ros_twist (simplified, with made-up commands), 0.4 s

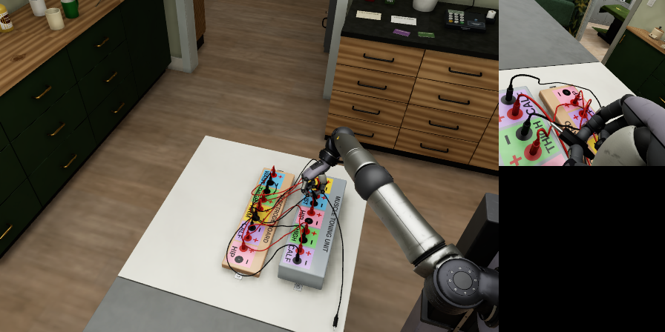R -269 -507 188, 36 19 -91, 47 -88 0, 0, tips 15 30 90, 15 47 92, 5 38 53, -8 36 47. Base. Camera 646 -417 1185, -68 -22 -69, -32 95 1

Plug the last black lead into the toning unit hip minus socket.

twist: {linear: {x: 0.000, y: 0.000, z: 0.000}, angular: {x: 0.00, y: 0.00, z: 0.00}}
gripper: {position: 0.000}
thumb: {thumb_x: 0.000, thumb_y: 0.000, thumb_z: 0.000}
index: {index_x: 0.000, index_y: 0.000, index_z: 0.000}
middle: {middle_x: 0.000, middle_y: 0.000, middle_z: 0.000}
ring: {ring_x: 0.000, ring_y: 0.000, ring_z: 0.000}
cmd_vel: {linear: {x: 0.000, y: 0.000}, angular: {z: 0.000}}
